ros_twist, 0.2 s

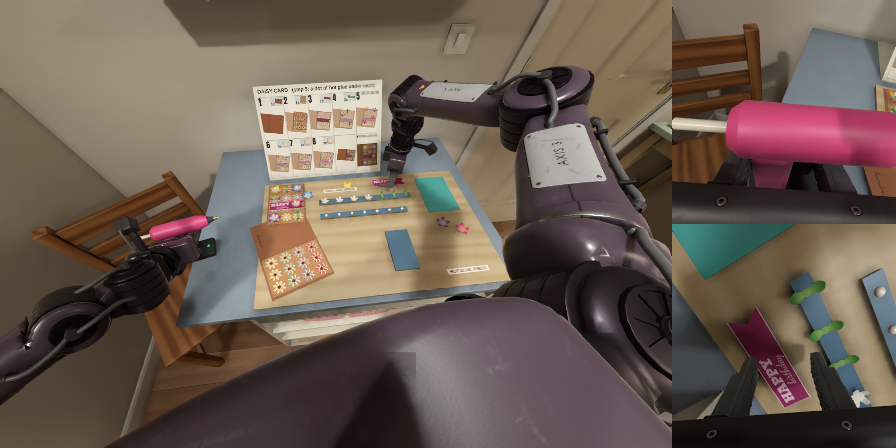R 577 -428 53, 0 0 -100, -77 64 0, 48. L 528 206 136, 83 -3 -55, -4 -100 0, 47. Base. Head -23 55. Camera 122 -28 599, 53 -22 -82, -38 -92 0

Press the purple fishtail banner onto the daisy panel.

right_twist: {linear: {x: 0.026, y: -0.003, z: -0.006}, angular: {x: -0.01, y: -0.03, z: 0.73}}
right_gripper: {position: 0.048}
left_twist: {linear: {x: 0.000, y: 0.000, z: 0.000}, angular: {x: 0.00, y: 0.00, z: 0.00}}
left_gripper: {position: 0.046}
cmd_vel: {linear: {x: 0.000, y: 0.000}, angular: {z: 0.00}}
head: {pan: 0.00, tilt: 0.00}
